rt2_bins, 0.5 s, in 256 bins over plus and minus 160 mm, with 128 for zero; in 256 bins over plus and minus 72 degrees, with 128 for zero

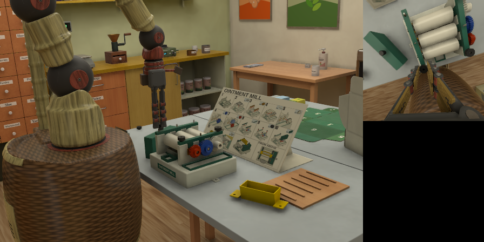R 313 44 883, 0 0 -100, -19 -98 0, 21. Base. Camera -219 -1152 1254, 44 85 -28, 88 -47 -6

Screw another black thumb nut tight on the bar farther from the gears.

0 128 128 119 128 128 128 235 128 128 128
